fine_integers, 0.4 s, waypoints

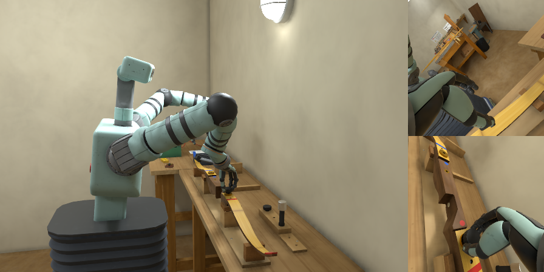R 415 -39 138, -1 0 -100, 79 61 -1, 27, tips 13 20 104, 18 59 105, 4 60 105. L 409 475 218, 1 0 -100, 100 -1 1, 58, tips 13 -4 105, 17 -74 105, 3 -75 106. Base. Camera 82 -1309 583, 19 97 -18, 98 -19 -1
41482,-3881,13789,-13904,-28097,117,2711,1259,1956,10409,1785,5902,10536,375,5952,10509,40914,47541,21792,22332,22033,153,5822,1297,-367,10457,1724,-7411,10518,301,-7486,10570,0,0,0

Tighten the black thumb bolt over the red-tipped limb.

41696,-3853,13764,-24430,-19789,78,1189,1397,3666,9973,1732,4738,10233,382,5274,10328,40938,47564,21770,22338,22040,160,5841,1304,-373,10459,1719,-7376,10513,305,-7502,10572,-1,-1,0
